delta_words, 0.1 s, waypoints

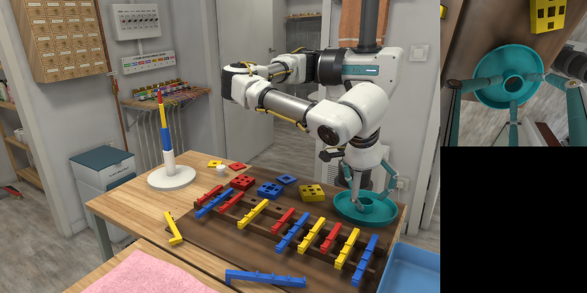R 339 440 665, 25 92 29, 60 -38 70, 53, tips 0 -29 199, 30 18 199, -30 18 199. Base. Camera 1339, -3 38 93, 100 7 0

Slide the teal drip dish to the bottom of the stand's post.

R down 14 tipaway 0 open 1t500500500i500500500m500500500 B500499500
